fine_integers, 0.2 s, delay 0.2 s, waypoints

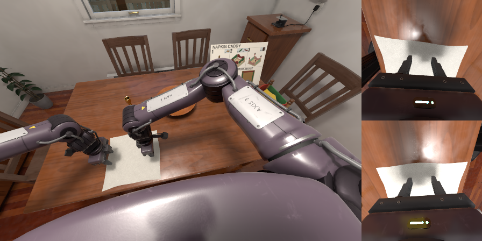R 378 91 54, 0 0 -100, -100 0 0, 50. L 381 300 54, 0 0 -100, 100 -1 0, 51. Base. Head -12 56. Camera 125 -12 666, 55 -12 -83, -21 -98 0
37771,9117,5429,-22145,22250,-29,5019,38051,29994,5427,22286,22113,-24,5104,0,0,0,-2078,9763

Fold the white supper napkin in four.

37672,9135,2307,-22189,22251,-97,5019,37733,30060,2255,22303,22170,-79,5104,1,-28,-2,-2086,9762
